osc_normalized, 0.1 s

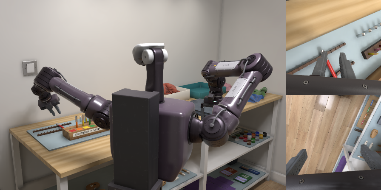R 489 -149 141, 0 0 -100, 0 100 0, 110. L 355 751 101, 56 -1 -83, 49 -80 34, 24. Base. Camera -923 -394 621, 88 40 -24, 41 -91 0

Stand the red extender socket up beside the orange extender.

[0.002, -0.001, -0.001, 0.000, 0.000, 0.000, -1.00, 0.008, 0.022, -0.029, -0.019, 0.110, 0.089, 0.56, 0.000, 0.000, 0.000]
